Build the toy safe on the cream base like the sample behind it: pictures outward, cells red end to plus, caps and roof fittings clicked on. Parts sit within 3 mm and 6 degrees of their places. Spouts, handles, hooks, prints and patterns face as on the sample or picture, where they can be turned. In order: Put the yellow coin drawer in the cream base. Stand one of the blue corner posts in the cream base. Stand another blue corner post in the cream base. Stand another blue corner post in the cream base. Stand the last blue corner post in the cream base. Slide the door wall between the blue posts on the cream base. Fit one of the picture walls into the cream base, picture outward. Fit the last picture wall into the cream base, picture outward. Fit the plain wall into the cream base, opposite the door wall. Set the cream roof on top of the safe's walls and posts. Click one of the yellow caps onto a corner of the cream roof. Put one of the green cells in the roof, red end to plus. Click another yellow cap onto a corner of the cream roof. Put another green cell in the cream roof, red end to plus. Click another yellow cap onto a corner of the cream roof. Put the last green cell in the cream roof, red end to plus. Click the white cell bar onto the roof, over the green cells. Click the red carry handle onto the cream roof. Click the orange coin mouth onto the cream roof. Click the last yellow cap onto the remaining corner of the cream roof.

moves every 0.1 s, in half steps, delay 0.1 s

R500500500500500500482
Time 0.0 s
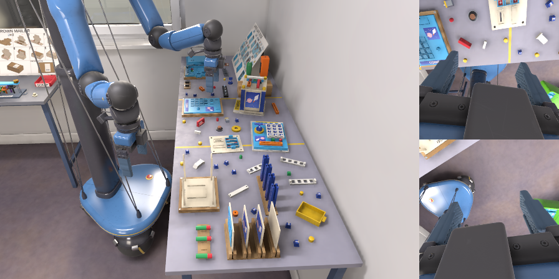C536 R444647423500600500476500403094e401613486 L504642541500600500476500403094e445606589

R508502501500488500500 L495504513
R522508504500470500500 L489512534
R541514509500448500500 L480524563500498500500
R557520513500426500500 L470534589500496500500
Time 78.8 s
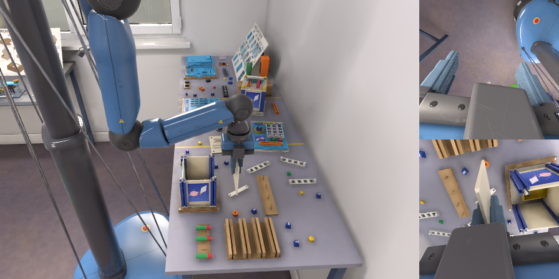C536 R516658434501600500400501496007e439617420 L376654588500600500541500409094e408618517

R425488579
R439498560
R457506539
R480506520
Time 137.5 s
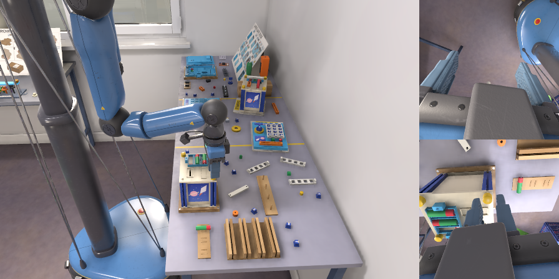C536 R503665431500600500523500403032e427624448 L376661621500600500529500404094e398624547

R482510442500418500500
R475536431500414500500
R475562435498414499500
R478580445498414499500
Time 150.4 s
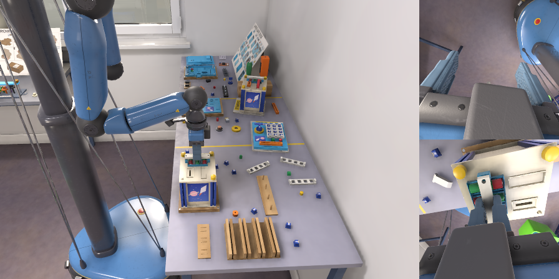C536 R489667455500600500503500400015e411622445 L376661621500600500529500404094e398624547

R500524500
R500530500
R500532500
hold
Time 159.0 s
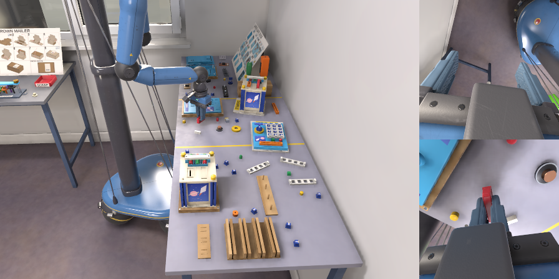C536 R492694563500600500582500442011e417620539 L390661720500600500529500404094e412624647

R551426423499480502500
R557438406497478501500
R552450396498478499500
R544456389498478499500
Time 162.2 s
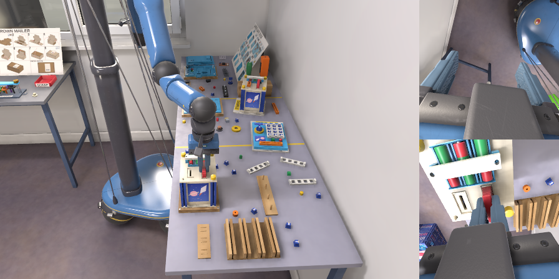C536 R495668440500600498600500504011e460615512 L389661721500600500529500404094e412624647

R499542502
hold
hold
R499522502
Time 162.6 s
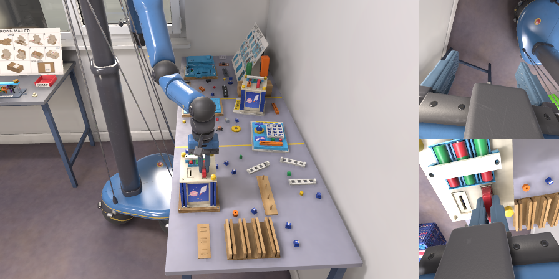C536 R495668440501600497600500504011e460615512 L389662722500600500529500404094e412624647

R499506502503500503513
R499502502
hold
R499500504
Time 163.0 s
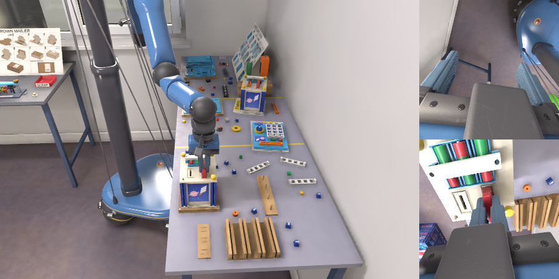C536 R495668439500600498600501504011e460615512 L390661720500600500529500404094e412624647

hold
hold
hold
hold
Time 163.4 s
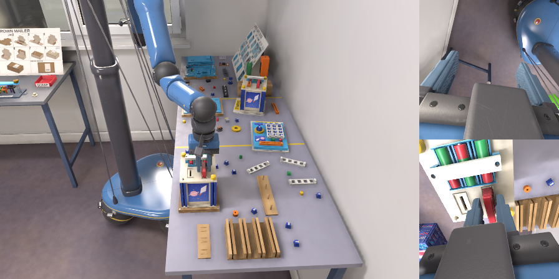C536 R495668440499600498600501504024e460615512 L390661721500600500529500404094e412624647

hold
hold
hold
R500476500500500500508
R500454504
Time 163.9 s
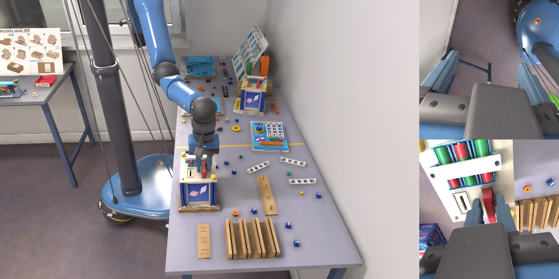C536 R495668440499600498600501504024e460615512 L390661720500600500529500404094e412624647

R506450524500496500500
R511458549500492500500
R517474584500486500500
R524494612500480500500
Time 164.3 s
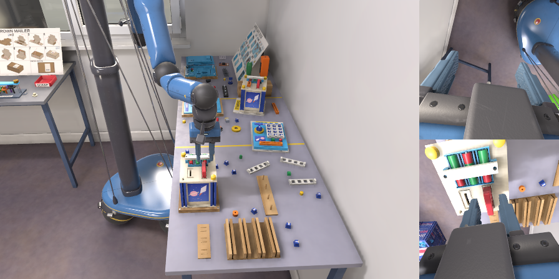C536 R497657447499600498600501509032e459618519 L390661720500600500529500404094e412624647

R525508625502478501500
R523518626503480499500
R521524626503482499500
R519526625502482501500
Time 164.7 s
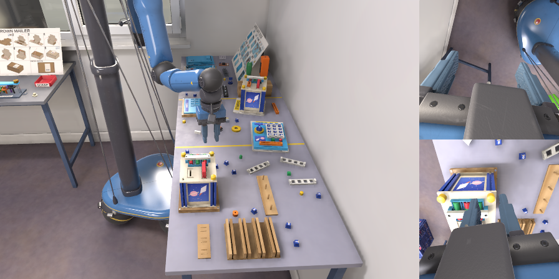C536 R502659471500600498597501522032e454622533 L390661721500600500529500404094e412624647

R516526626500484500500
R514528627501486498500
R511528628503488499500
R507526627503490499500
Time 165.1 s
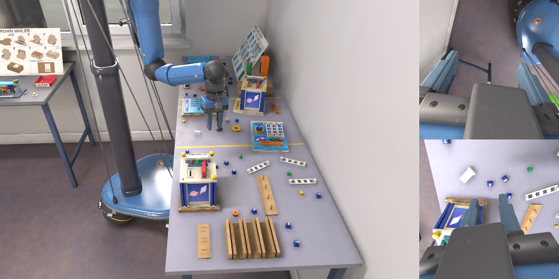C536 R505665502500600498594501535032e440624549 L390661720500600500529500404094e412624647

R504526625503494499500
R501526627502496501500
R499524628503496499500
R496524629503496499500
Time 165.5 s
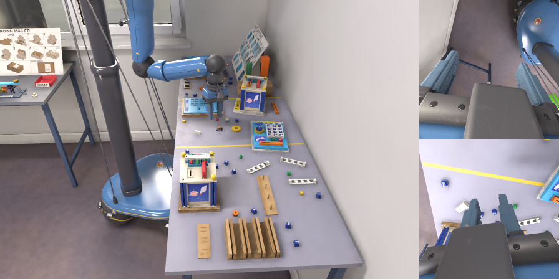C536 R506670527500600498592501539032e431623551 L390661721500600500529500404094e412624647

R492524628
R490524627
R488524628
R485522629
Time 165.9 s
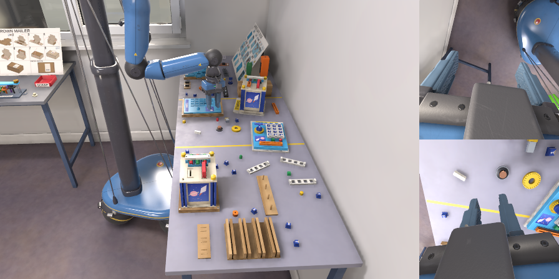C536 R504675554500600498591501541032e425622545 L390661720500600500529500404094e412624647

R485522629
R483524628504498500500
R483522628
R483522628502496501500
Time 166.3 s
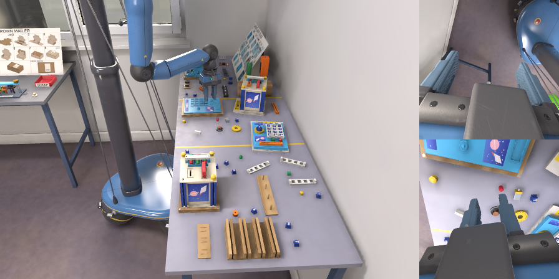C536 R501679582500600498591500542032e433623541 L390661720500600500529500404094e412624647

R481524628502494501500
R481524630504494501500
R483522630504494501500
R483522628502492501500
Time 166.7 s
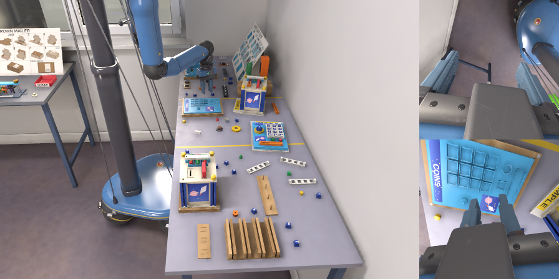C536 R496685614500600499589500546032e448624554 L390661720500600500529500404094e412624647

R481522628502494501500
R481522628502494501500
R482520626
R483518618502498501500
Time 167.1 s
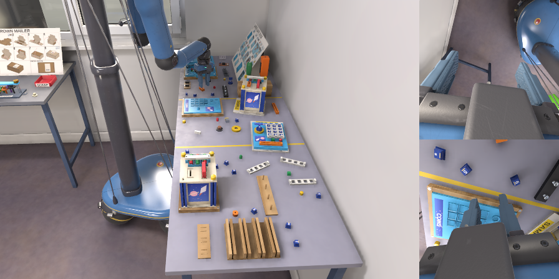C536 R492690641500600499586500550032e456619575 L390661720500600500529500404094e412624647

R486512593
R489508562
R494504532
hold
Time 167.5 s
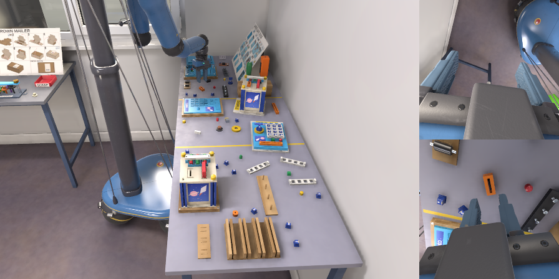C536 R490692658500600499586501551032e460613587 L390661721500600500529500404094e412624647

hold
hold
hold
hold
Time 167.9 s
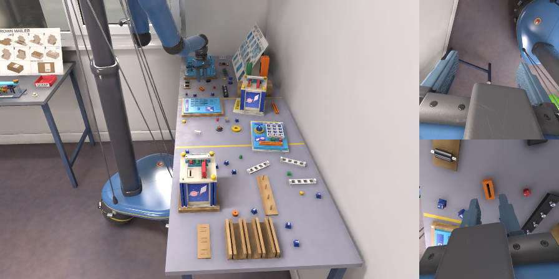C536 R489693659500600500586500551032e460612588 L390661720500600500529500404094e412624647

R500520500
R500540500
R501550498
R500552500
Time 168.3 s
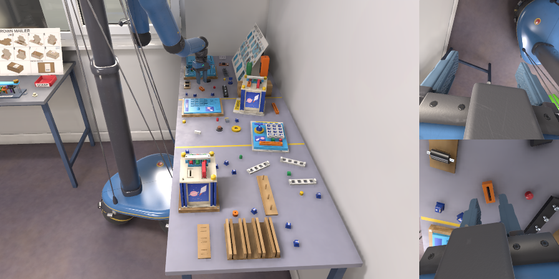C536 R489697659500600499586500551032e460611590 L390661721500600500529500404094e412624647

R501540498
R500522500501500498468
R500512500
hold
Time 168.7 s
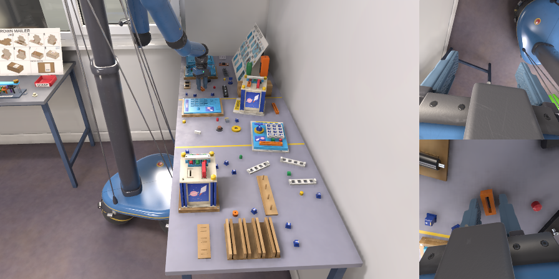C536 R489706659500600500586500551032e462608595 L390661721500600500529500404094e412624647

R500500500
R500500500
hold
hold
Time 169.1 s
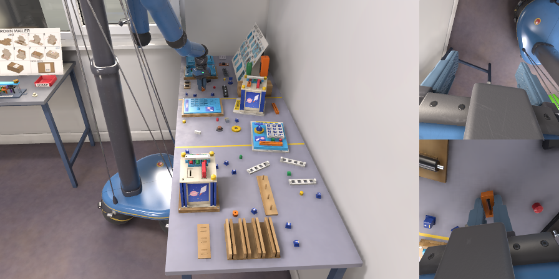C536 R489707659501600500586500551017e463608595 L390661720500600500529500404094e412624647

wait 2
R501476498
R502452490
R504440467500502500500
R506434445499504502500
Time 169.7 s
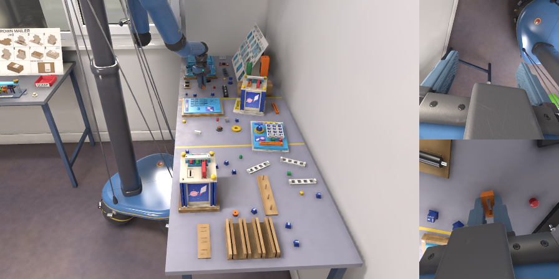C536 R490701658501600500586500551017e461611590 L390661721500600500529500404094e412624647

R508436422499506502500
R512442400500506500500
R514450383500508500500
R516458378497508501500
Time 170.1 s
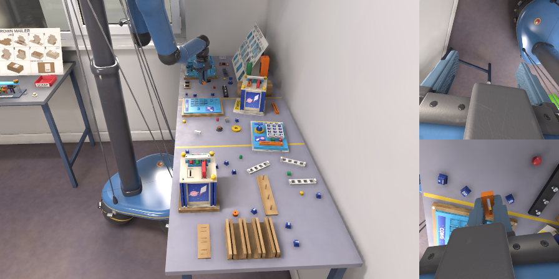C536 R492688642500600501588499547017e455620571 L390661721500600500529500404094e412624647

R517464376497508501500
R518468374498508499500
R517472372498510499500
R516474373498510499500
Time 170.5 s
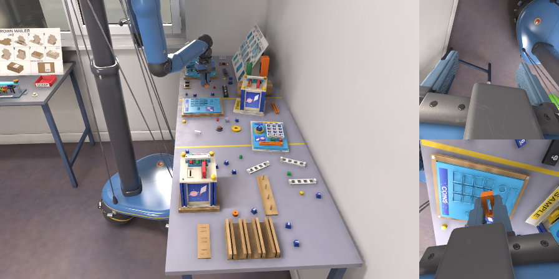C536 R495679615500600501591500542017e446624552 L390661720500600500529500404094e412624647

R519476372498508499500
R519476372498508499500
R519478372498508499500
R519480372498506499500
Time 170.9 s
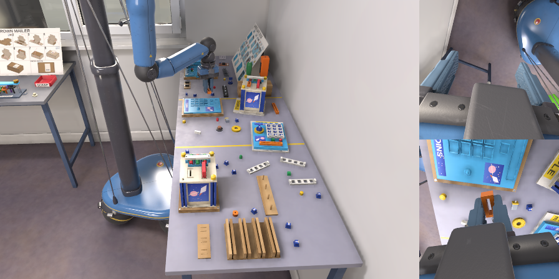C536 R499673587500600501594500535017e434623541 L390661720500600500529500404094e412624647

R519480372498506499500
R517480370498508499500
R515480371497508501500
R513482370497508501500
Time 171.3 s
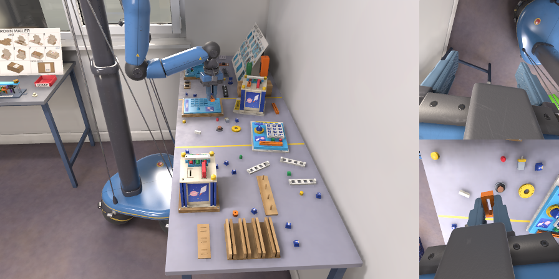C536 R503668556500600501596500529017e425622546 L390661720500600500529500404094e412624647

R509482369496508499500
R503482368496508499500
R498482369497506501500
R495482367497506501500
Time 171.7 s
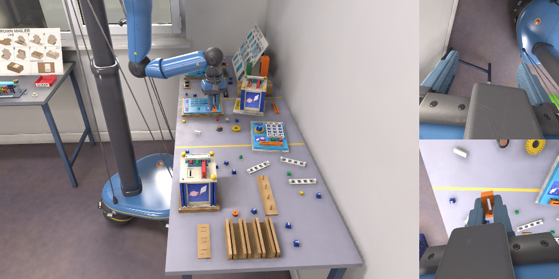C536 R505665531501600501597499524017e429623551 L390661721500600500529500404094e412624647

R490480368497508501500
R485480370498510499500
R481480371496510499500
R476480371496508500500
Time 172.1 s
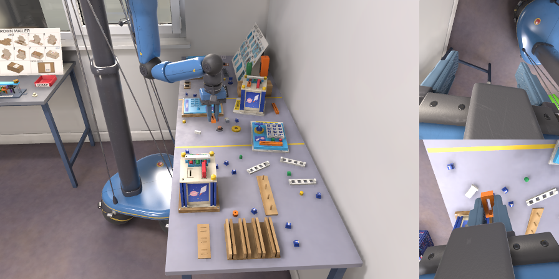C536 R503661503501600501598499519017e441624548 L390661721500600500529500404094e412624647

R472482372496508500500
R467484372498510499500
R464488371499510502500
R461496372499508502500
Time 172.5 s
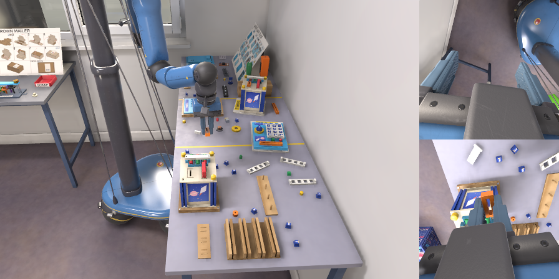C536 R496657472501600500599499511017e453622532 L390661721500600500529500404094e412624647

R459508377499508502500
R456522385499508502500
R459534405499506502500
R470538437500504500500
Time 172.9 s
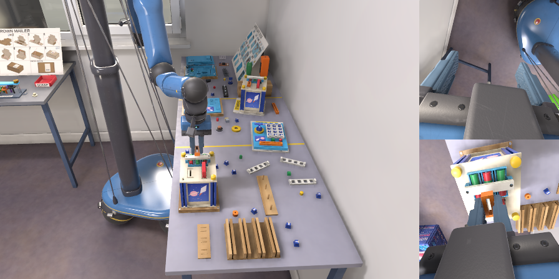C536 R488659449500600500600500505017e455619519 L390661720500600500529500404094e412624647

R480530467
R492514486
hold
hold
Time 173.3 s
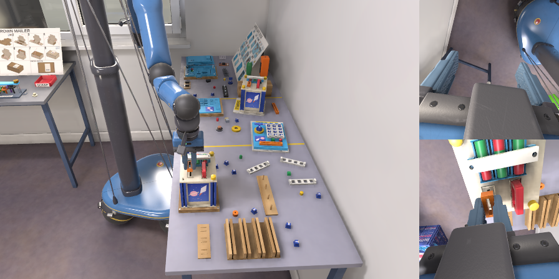C536 R483665440500600501600500504017e455617514 L390661720500600500529500404094e412624647

R500500500
R500506500
R501518498
R501524496
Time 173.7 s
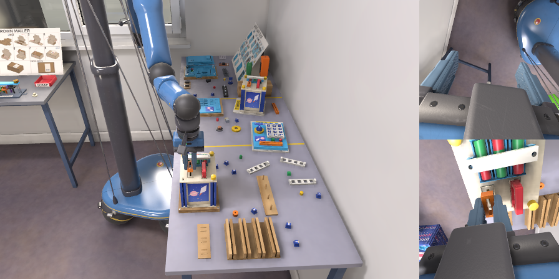C536 R484666440500600500600500504017e455617514 L390661721500600500529500404094e412624647

R501522498
R500520500
R500522500
R499526502
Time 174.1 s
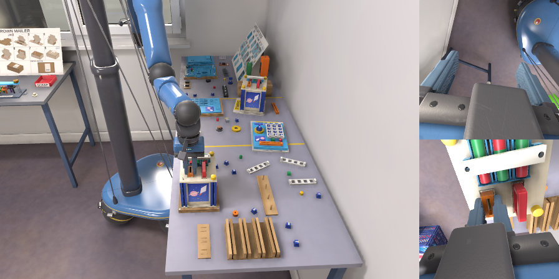C536 R484670439500600500600500504017e455617513 L390661721500600500529500404094e412624647

R499538502
R500542500
hold
hold
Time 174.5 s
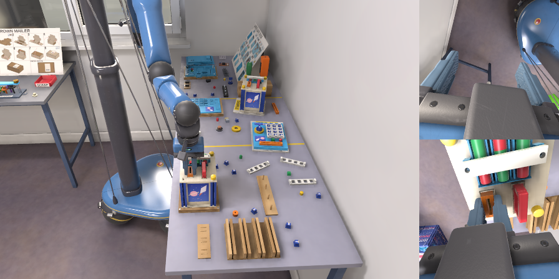C536 R484671439501600499600499504017e456616513 L389662722500600500529500404094e412624647

hold
R499524502
R499508502502500501510
R500502500
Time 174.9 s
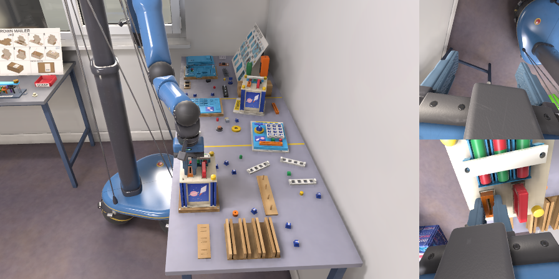C536 R484671439501600499600499504017e455617514 L389661721500600500529500404094e412624647

hold
R499500502
hold
hold
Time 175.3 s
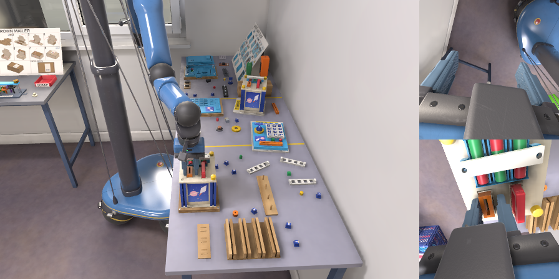C536 R484671439500600500600500504027e455617514 L390661720500600500529500404094e412624647

hold
hold
hold
hold
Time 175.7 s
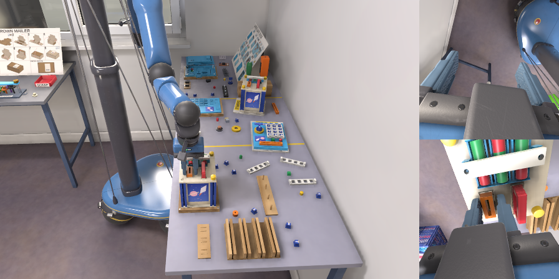C536 R484671439500600500600500504027e455617514 L390661720500600500529500404094e412624647

hold
R499476502500500500505
R502454507
R509450531
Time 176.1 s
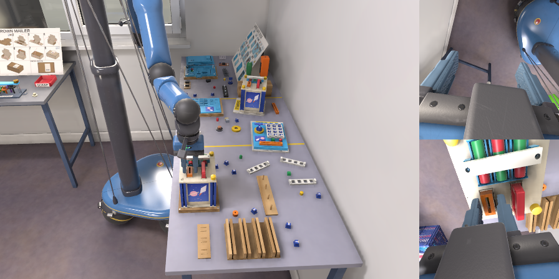C536 R484667439500600500600500504027e455617514 L390661720500600500529500404094e412624647

R516456564
R526474595
R533492617500502500500
R534506624
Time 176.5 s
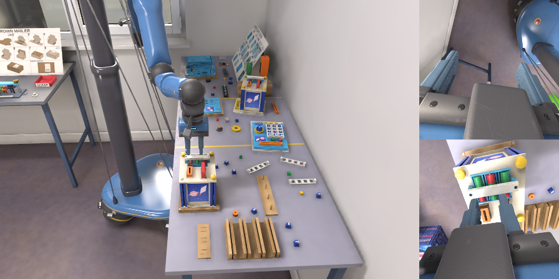C536 R488659455500600500600500503032e454620523 L390661720500600500529500404094e412624647

R532516623502502501500
R534522624
R534526624
R535528622
